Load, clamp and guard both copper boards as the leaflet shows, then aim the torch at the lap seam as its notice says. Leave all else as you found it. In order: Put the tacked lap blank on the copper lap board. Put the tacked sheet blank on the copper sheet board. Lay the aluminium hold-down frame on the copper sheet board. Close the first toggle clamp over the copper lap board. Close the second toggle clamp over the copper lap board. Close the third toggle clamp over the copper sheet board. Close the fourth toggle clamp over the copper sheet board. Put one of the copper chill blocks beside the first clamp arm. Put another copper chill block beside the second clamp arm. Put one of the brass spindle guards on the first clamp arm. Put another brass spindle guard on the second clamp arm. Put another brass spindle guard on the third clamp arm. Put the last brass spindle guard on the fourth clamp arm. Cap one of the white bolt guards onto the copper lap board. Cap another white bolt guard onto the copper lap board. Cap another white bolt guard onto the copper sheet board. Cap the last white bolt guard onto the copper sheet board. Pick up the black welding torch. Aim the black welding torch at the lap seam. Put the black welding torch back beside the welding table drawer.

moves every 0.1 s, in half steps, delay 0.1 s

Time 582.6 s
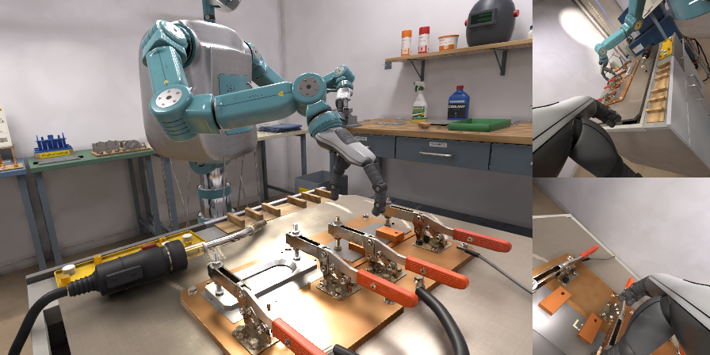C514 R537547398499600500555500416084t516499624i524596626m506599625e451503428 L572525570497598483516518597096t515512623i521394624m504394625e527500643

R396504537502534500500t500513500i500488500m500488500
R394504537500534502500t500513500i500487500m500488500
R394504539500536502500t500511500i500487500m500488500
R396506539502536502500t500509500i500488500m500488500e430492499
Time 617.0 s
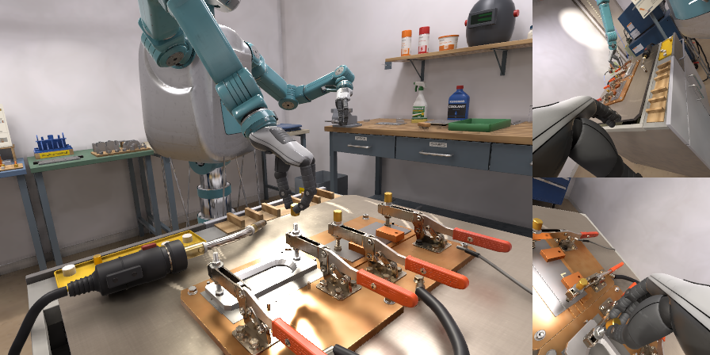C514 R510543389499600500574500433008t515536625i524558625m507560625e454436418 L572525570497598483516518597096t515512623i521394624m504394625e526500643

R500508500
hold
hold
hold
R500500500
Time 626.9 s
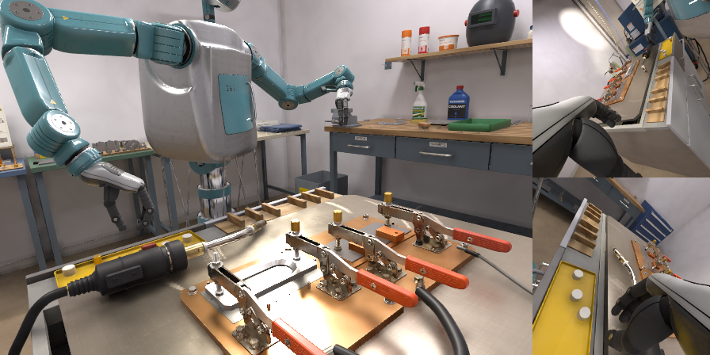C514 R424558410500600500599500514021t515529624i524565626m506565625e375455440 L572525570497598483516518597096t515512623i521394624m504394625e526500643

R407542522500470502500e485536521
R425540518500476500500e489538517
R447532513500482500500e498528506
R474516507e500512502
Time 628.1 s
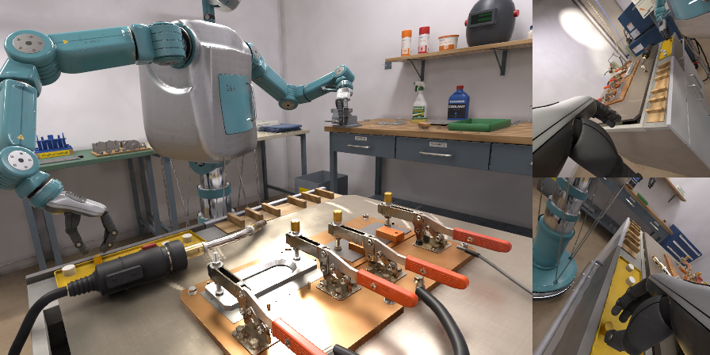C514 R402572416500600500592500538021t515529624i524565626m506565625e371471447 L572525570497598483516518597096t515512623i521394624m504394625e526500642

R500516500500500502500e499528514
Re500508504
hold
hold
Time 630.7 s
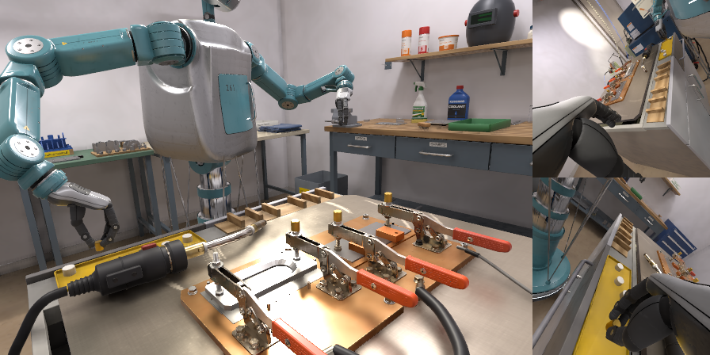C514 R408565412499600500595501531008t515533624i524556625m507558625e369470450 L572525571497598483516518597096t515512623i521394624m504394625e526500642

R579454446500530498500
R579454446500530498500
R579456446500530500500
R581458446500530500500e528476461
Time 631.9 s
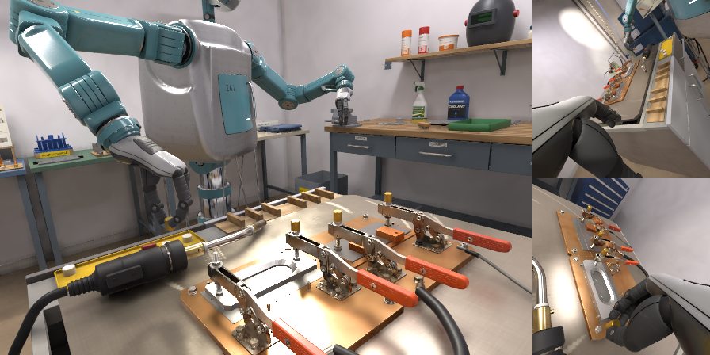C514 R460542376499600500594501465008t515533624i524556625m507558625e391456425 L572525570497598483516518597096t515512623i521394624m504394625e526500642

R583496444498528498500
R564496455498522500500
R540496470500516500500
R517498485
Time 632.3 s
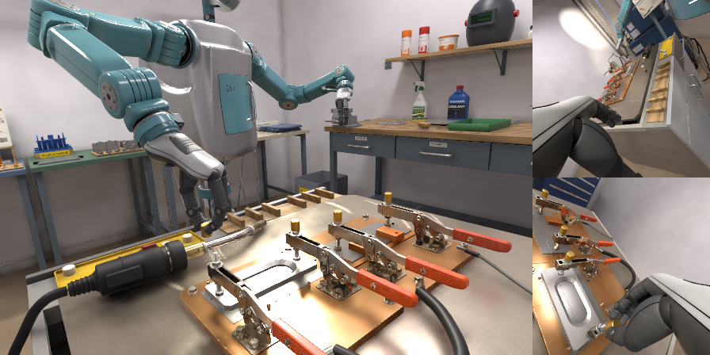C514 R476541365500600501586501449008t515533624i524556625m507558625e405460417 L572525570497598483516518597096t515512623i521394624m504394625e526500642

Rt502509498
R498500498498500500500
hold
hold
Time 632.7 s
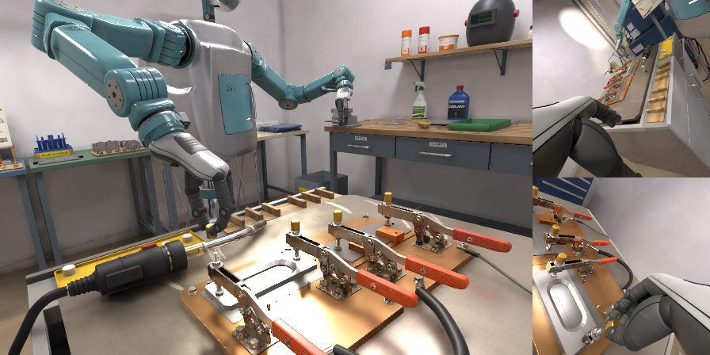C514 R477541364500600501585500447008t516534625i524556625m507558625e407461416 L572525570497598483516518597096t515512623i521394624m504394625e526500642

R502514498
R504526498
R504528498
R500522498
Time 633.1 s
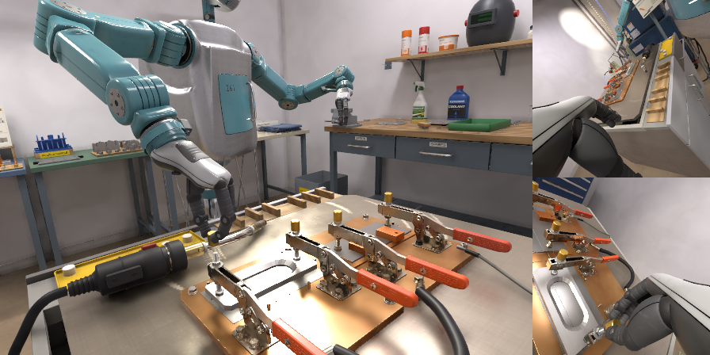C514 R478544364500600501585500447008t516534625i524556625m507558625e408462416 L572525570497598483516518597096t515512623i521394624m504394625e526500643

hold
hold
R502500500
hold
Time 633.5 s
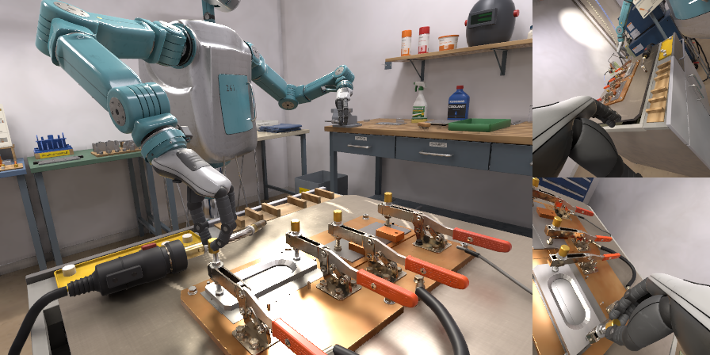C514 R478547364500600500585500447008t516534625i524556625m507558625e410463415 L572525570497598483516518597096t515512623i521394624m504394625e526500643

hold
hold
R500500502t500508497m499495497
R502502504
hold
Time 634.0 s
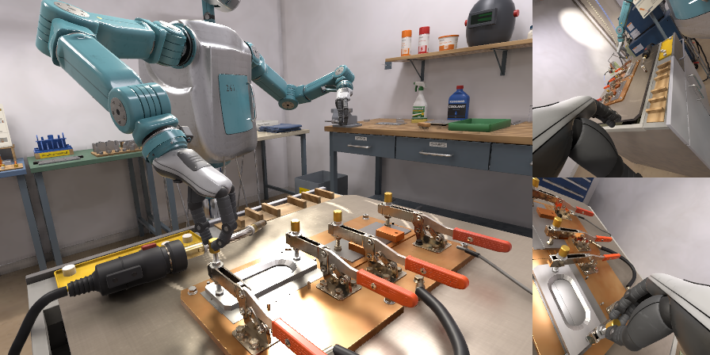C514 R478547364500600500585500447008t516534624i524556625m506557625e410463415 L572525570497598483516518597096t515512623i521394624m504394625e526500643

R500502502
R500502500
R500504500
hold
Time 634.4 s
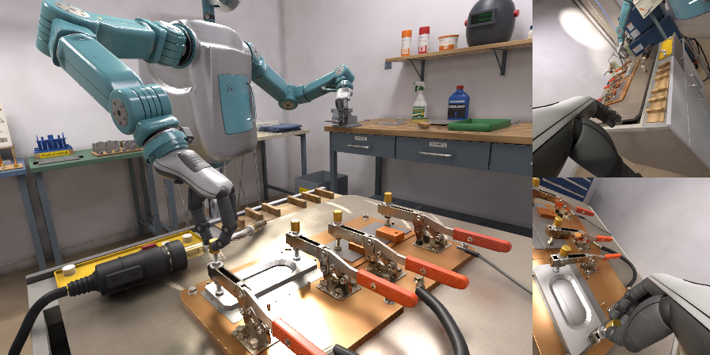C514 R478547364500600500585500447008t516534624i524556625m506557624e410463415 L572525570497598483516518597096t515512623i521394624m504394625e526500642

R500502500
R500502500
R500504500
Rt499508498m500497499
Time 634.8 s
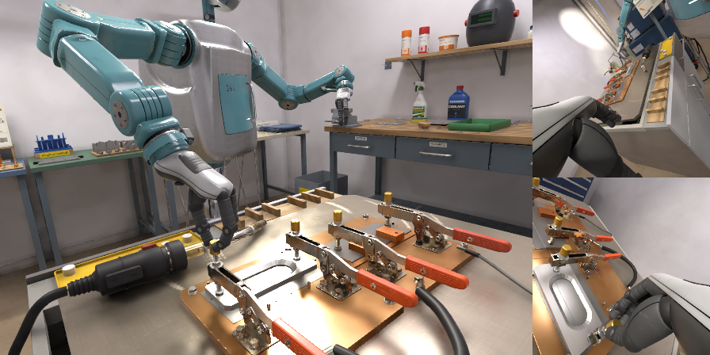C514 R478548364500600500585500447008t516534624i524556625m506557624e410463415 L572525570497598483516518597096t515512623i521394624m504394625e526500643

R500504500
hold
R498502500
R498502500
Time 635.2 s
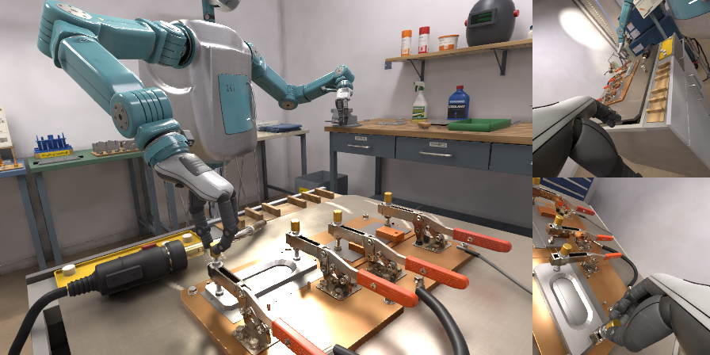C514 R478549364500600500585500447008t515534624i524556625m506557625e410463415 L572525570497598483516518597096t515512623i521394624m504394625e526500643

R500502500
R500502500
hold
hold
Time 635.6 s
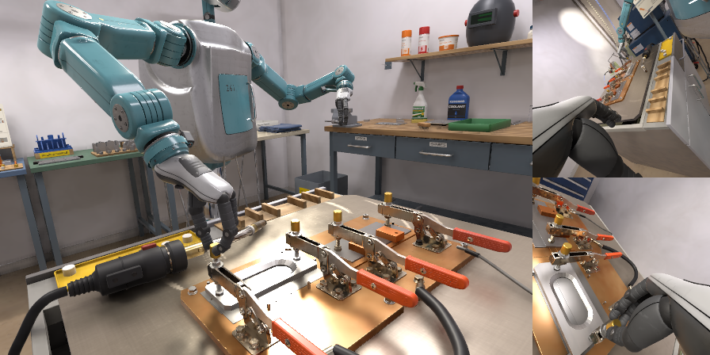C514 R478549364500600500585500447008t515534624i524556625m506557625e411463415 L572525570497598483516518597096t515512623i521394624m504394625e526500643

hold
R500504500
R500508500
R500508500
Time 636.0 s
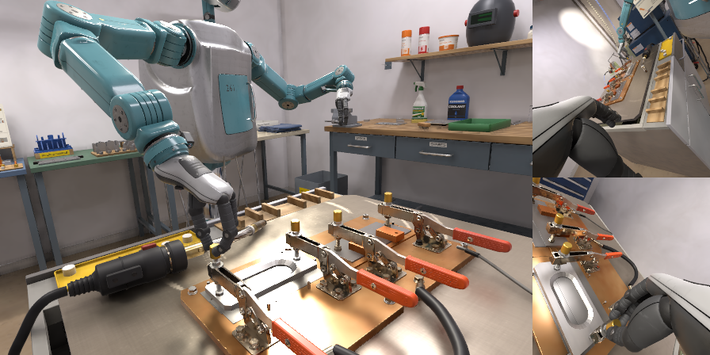C514 R478550364500600500585500447008t515534624i524556625m506557625e411464415 L572525570497598483516518597096t515512623i521394624m504394625e526500643

R500508500
hold
hold
hold
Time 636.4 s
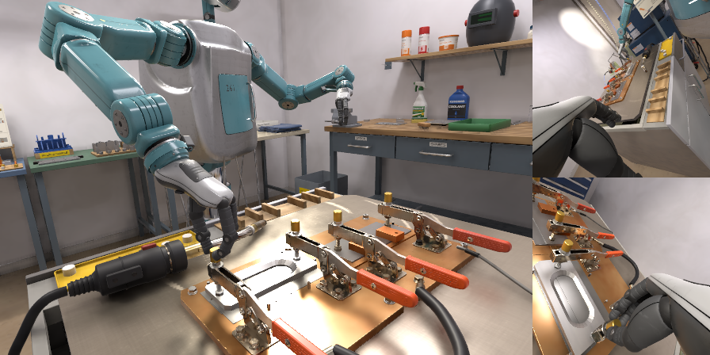C514 R478551364500600500585500447008t515534624i524556625m506558625e411464415 L572525570497598483516518597096t515512623i521394624m504394625e526500643

Rt500504499i500498499m500498499
Rt501500500i500500501m500499500
Rt500499500i500501500m500501500
Rt500498500i500502500m500502500
Rt500498500i500502500m500502500
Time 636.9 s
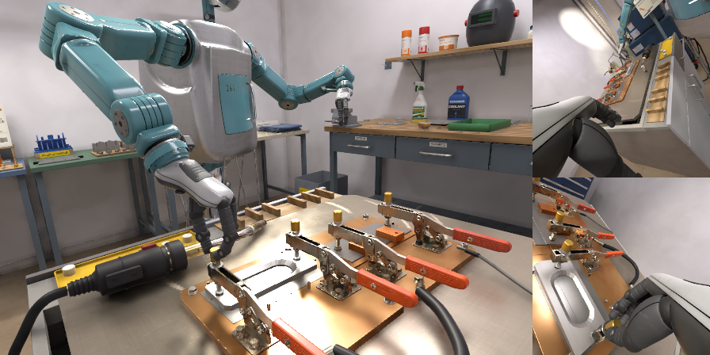C514 R478551364500600500585500447010t515533624i524557626m506558625e411464415 L572525570497598483516518597096t515512623i521394624m504394625e526500642

Rt500497500i500503500m500503500
Rt500492500i500510500m500508500
Rt500494500i500510500m500508500
Rm501506500
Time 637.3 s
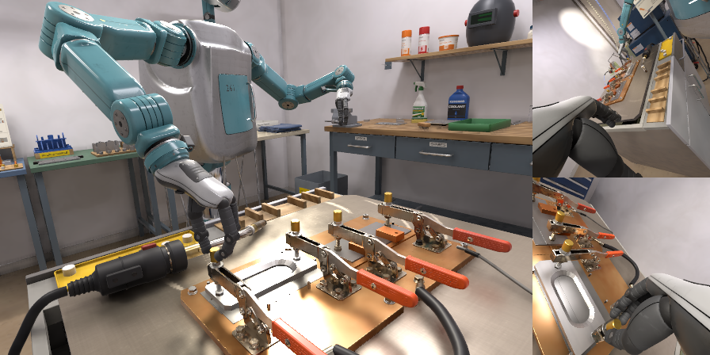C514 R478551364500600500585500447019t515528624i524562626m506563625e411464415 L572525570497598483516518597096t515512623i521394624m504394625e526500643

hold
hold
Rm500501500
hold
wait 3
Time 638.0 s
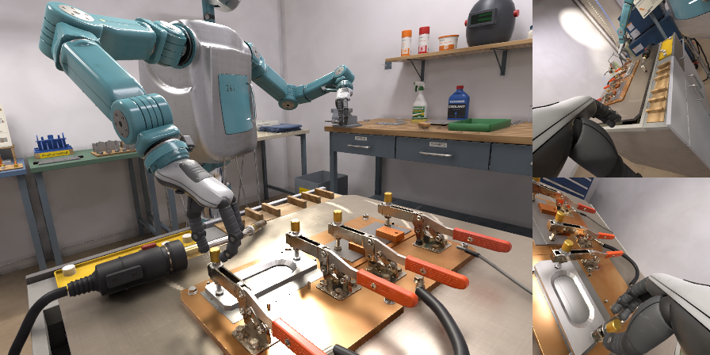C514 R478551364500600500585500447030t515525624i524569626m506569625e411464415 L572525570497598483516518597096t515512623i521394624m504394625e526500643

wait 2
Re500502502
hold
Re500502502
Re500502502
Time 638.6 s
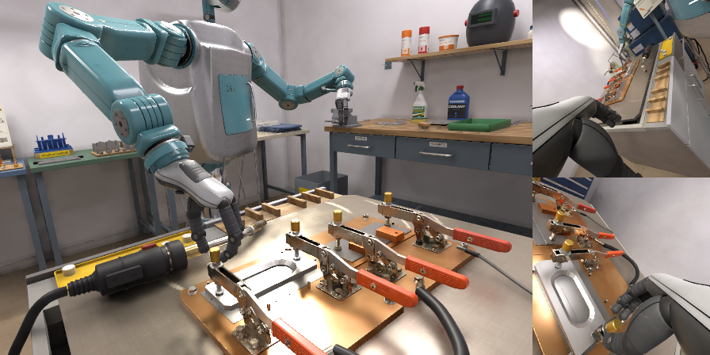C514 R478551364500600500585500447030t515524624i524569626m506569625e411464415 L572525570497598483516518597096t515512623i521394624m504394625e527500643

Re500502502
Re500502502
Re500502502
Re500502502
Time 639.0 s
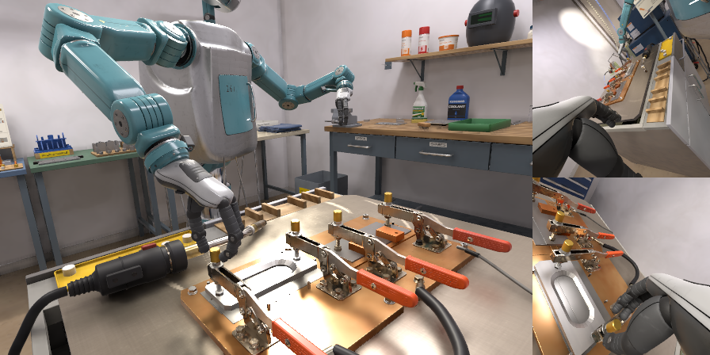C514 R478551364500600500585500447030t515524624i524569626m506569625e411465415 L572525570497598483516518597096t515512623i521394624m504394625e527501643

R502500500e500502502
Re488524507
Re484532509
R494502500e479534511
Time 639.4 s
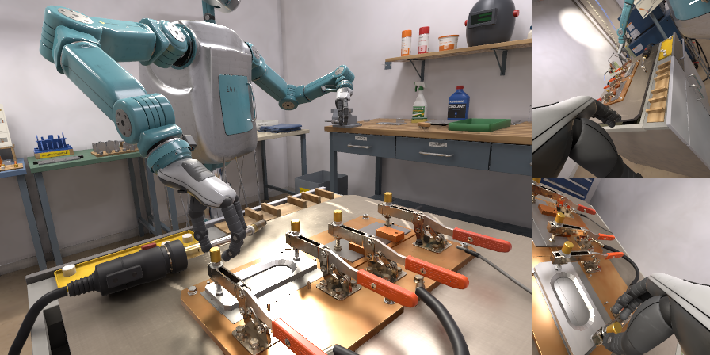C514 R479551365500600501585500448030t515524624i524569626m506569625e411465415 L572525570497598483516518597096t515512623i521394624m504394625e527501643

R488492495e477518511
R482468499e496446496
R483448513e525376489
R478462543500506500500e540358496
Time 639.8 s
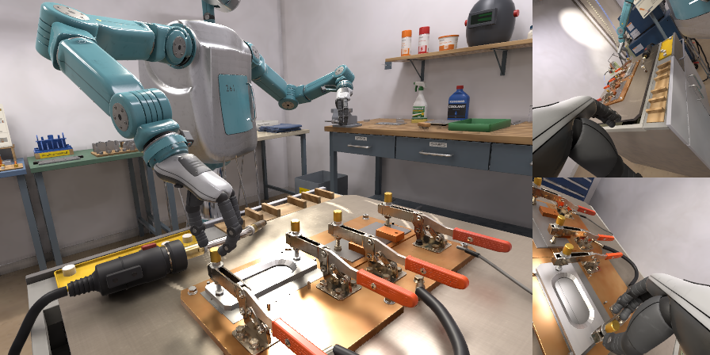C514 R478547365500600500585500447030t515524624i524569626m506570625e409464416 L572525570497598483516518597096t515512623i521394624m504394625e527500642

R455490568500512500500
R442502579500514500500e519412515
R442504583502512500500
R442510581502514500500e491464514
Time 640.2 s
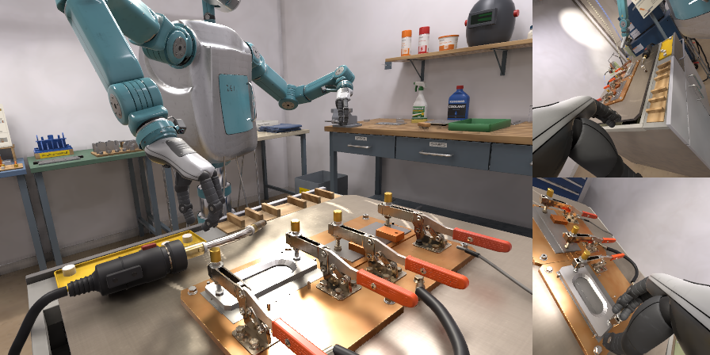C514 R469544380500600500581500441030t515524624i524569626m506570625e417438416 L572525570497598483516518597096t515512623i521394624m504394625e526500643

R446516583500514500500e483482511
R446522583500512502500e478496509
R446526583502512502500e480504505
R448528582502512500500e488514499
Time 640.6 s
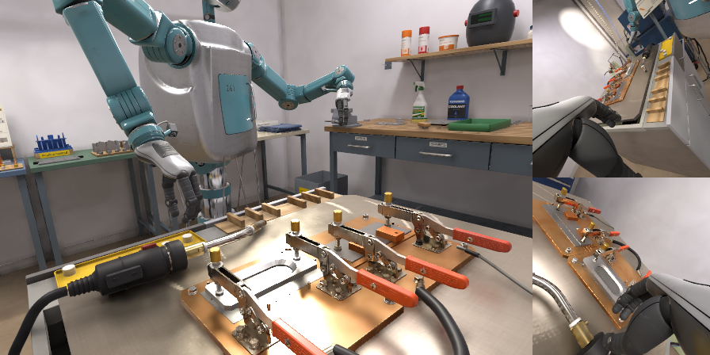C514 R456548398500600500574500433030t515524624i524569626m506570625e413433419 L572525570497598483516518597096t515512623i521394624m504394625e526500642

R450532580502512500500e492524494
R450540580500512500500e490540490
R450546576500512500500
R452552574500512500500
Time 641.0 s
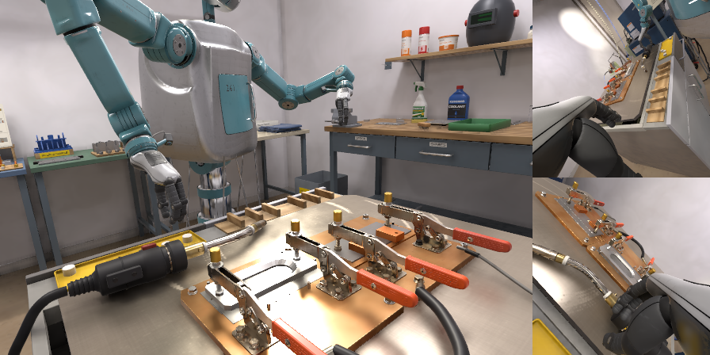C514 R445555415500600500568500426030t515524624i524569626m506570625e411438418 L572525570497598483516518597096t515512623i521394624m504394625e526500642

R457554568500512502500
R467552554500510502500
R476544537502508500500
R487526517
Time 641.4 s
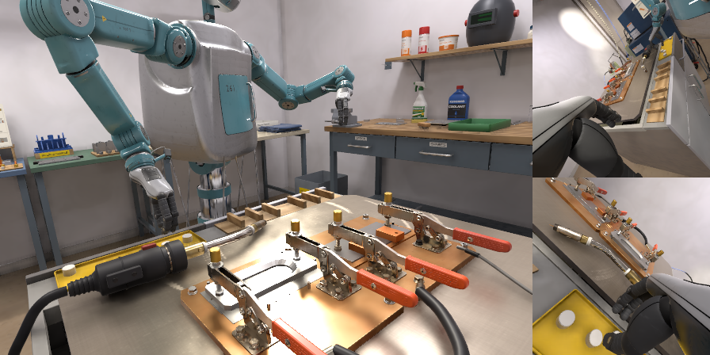C514 R437566428500600500562500421030t515524624i524569626m506570625e407454417 L572525570497598483516518597096t515512623i521394624m504394625e527500643

hold
R500500500
hold
R500504500
R502520500
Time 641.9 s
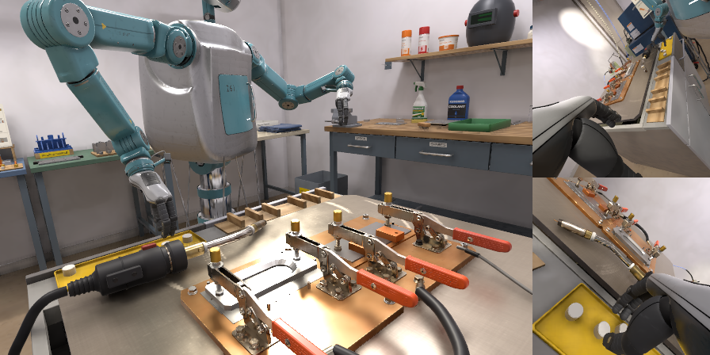C514 R436568430500600500561500421030t515524624i524569626m506570625e406458417 L572525570497598483516518597096t515512623i521394624m504394625e527500643

R504538498498500500500
R504540498
R502532500
R500518500
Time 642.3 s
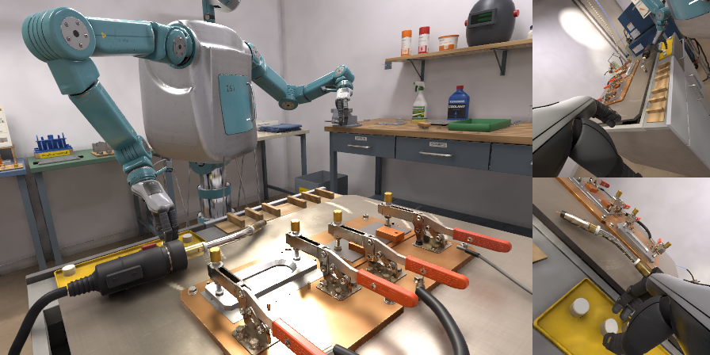C514 R437575429500600500561500421030t515524624i524569626m506570625e404465418 L572525570497598483516518597096t515512623i521394624m504394625e527500643

R500506500
hold
hold
Rt500505500i500494500m500495500
hold
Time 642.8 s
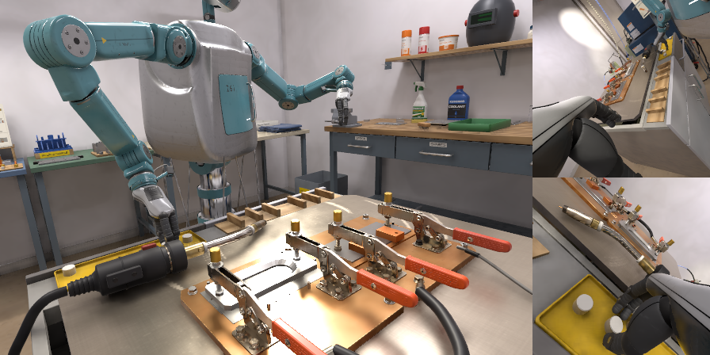C514 R437577429500600500561500421029t515525624i524569626m506569625e404467418 L572525570497598483516518597096t515512623i521394624m504394625e527500643

Rt500505500i500494500m500495500
Rt500504500i500494500m500495500
Rt500502500i500493500m500495500
Ri499498499m500500499
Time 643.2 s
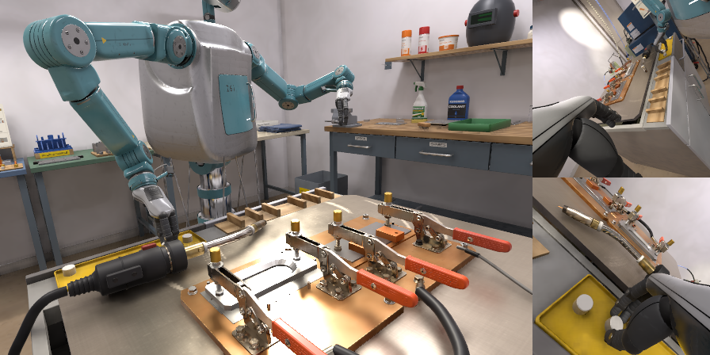C514 R437577429500600500561500421018t515529625i524562626m506563626e404467418 L572525570497598483516518597096t515512623i521394624m504394625e527500643

Rt501507498i499497498m500499499
Rt501512496i499496498m500497498
R502484500t501513496i499494498m500495498
R506456500i499493498
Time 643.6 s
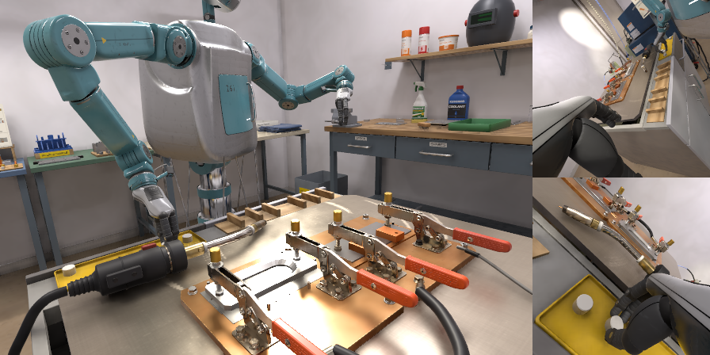C514 R437577429500600500561500421016t515531624i524561626m507563625e404467418 L572525570497598483516518597096t515512623i521394624m504394625e527500643

R530444503
R566454507
R592466508502500500500
R602472509
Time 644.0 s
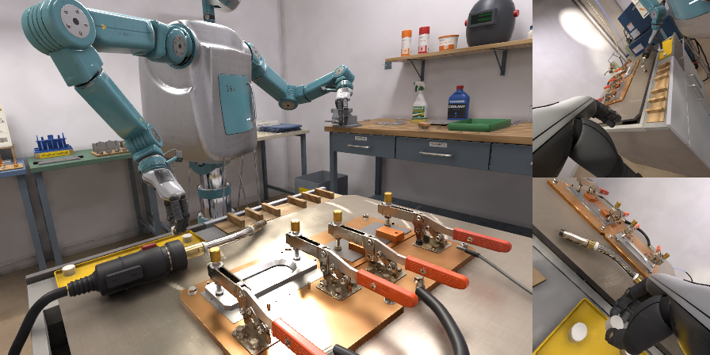C514 R446567430500600500561500420016t515531624i525561626m507563625e406460417 L572525570497598483516518597096t515512623i521394624m504394625e527500643

R606474509
R606474509
R604476509
R604480511
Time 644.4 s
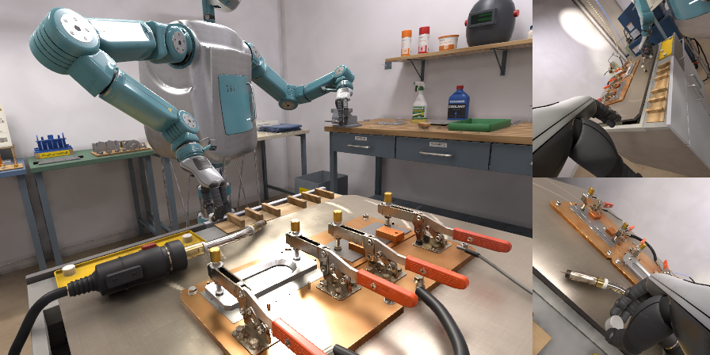C514 R469561432500600500560500420016t515531624i525561626m507563625e407466417 L572525570497598483516518597096t515512623i521394624m504394625e527500642

R606486511
R608492509
R608496509
R606500509
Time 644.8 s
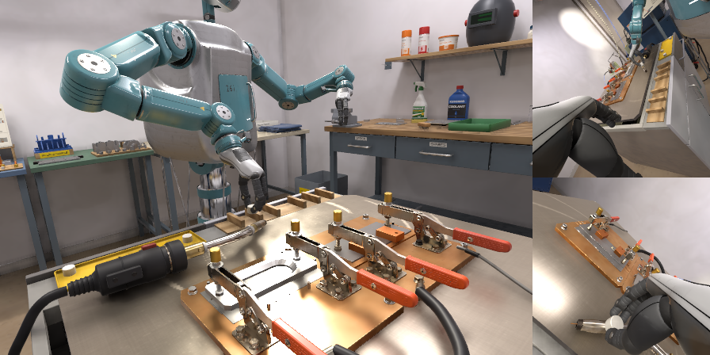C514 R492558434500600501560501420016t515531624i525561626m507563625e414485419 L572525570497598483516517597096t515512623i521394624m504394625e527500643

R606500509
R608500509e587558526
R608500509e591544526
R606500509
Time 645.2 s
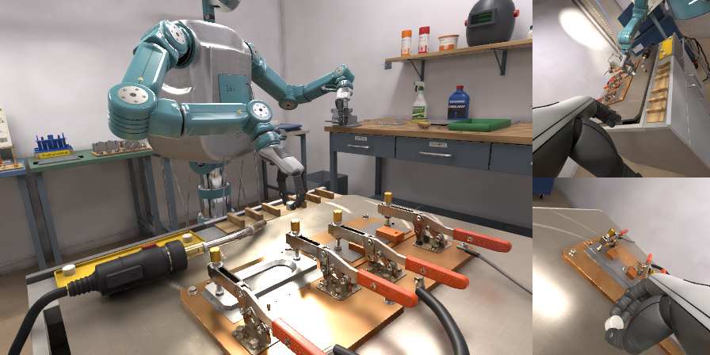C514 R515558436500600501561501420016t515531624i525561626m507563625e431501424 L572525570497598483516517597096t515512623i521394624m504394625e527500642

R606500509
R606500511
R606500511
R606502509
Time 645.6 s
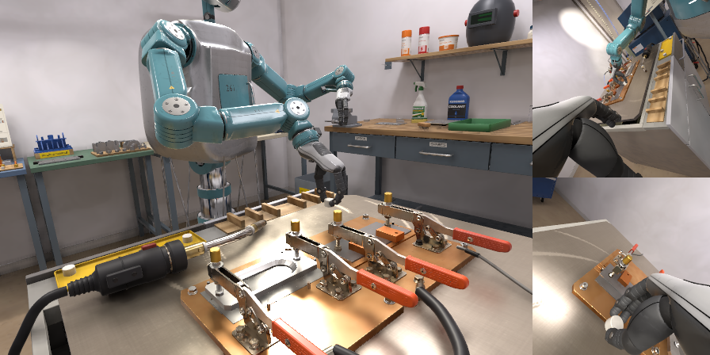C514 R538559438499600501561501420016t515531624i525561626m507563625e451507431 L572525570497598483516517597096t515512623i521394624m504394625e526500642

R594502507
R576502506e567490531
R548500504
R520500501
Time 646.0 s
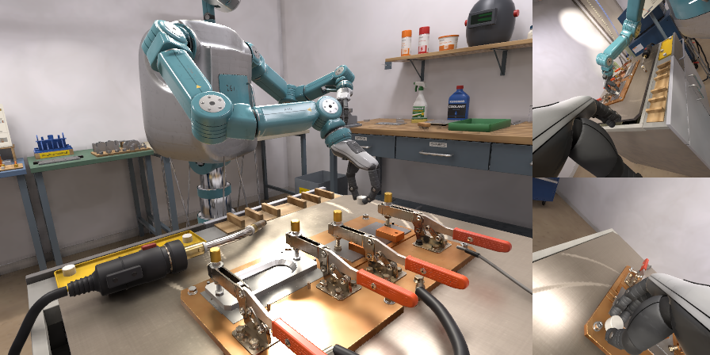C514 R556559440499600501561501420016t515531624i525561626m507563625e469507440 L572525570497598483516517597096t515512623i521394624m504394625e527500642

hold
hold
hold
hold
hold
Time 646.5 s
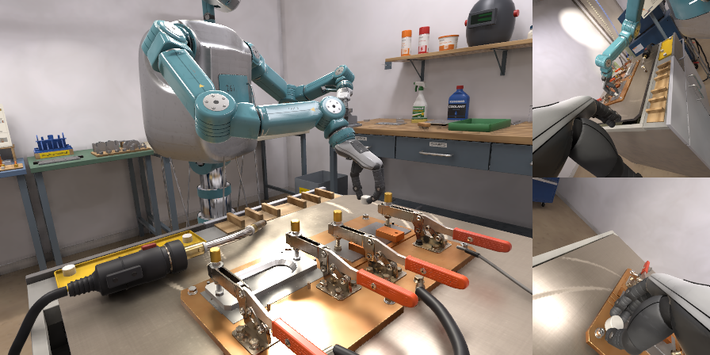C514 R557559440500600500561500420016t515531624i525561626m507563625e471507441 L572525570497598483516518597096t515512623i521394624m504394625e526500643

R500502498
hold
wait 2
R500512500t503517495i498489497m499491497
R500524500t504525491i497486495m499488495
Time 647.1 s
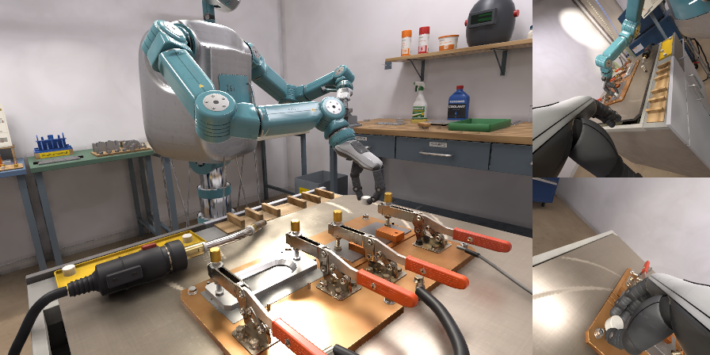C514 R557559440500600500561500420016t515531624i525561626m507563625e471507441 L572525570497598483516518597096t515512623i521394624m504394625e526500643

R498528502t504526490m499488495
R498524502i497485494
R500522502t503526490
R500520500
